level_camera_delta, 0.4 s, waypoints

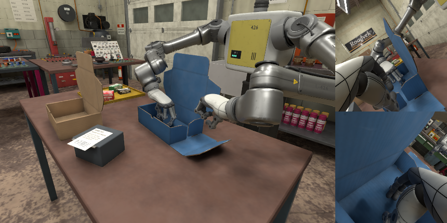R -7 366 779, 0 100 -1, 76 -1 -65, 31, tips 15 27 132, 25 72 134, 7 77 134, -11 44 70. L 129 270 580, -25 85 47, 45 53 -72, 0, tips 18 -40 123, 19 -61 124, 7 -47 81, -11 -43 71. Base. Camera 383, 0 38 93, 100 -1 0

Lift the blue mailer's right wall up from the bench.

R501514502500500499507t499497501i501506501m500501501r500500500 L529549444505491507500t500499499i500500500m500500500r500500500 B500500500
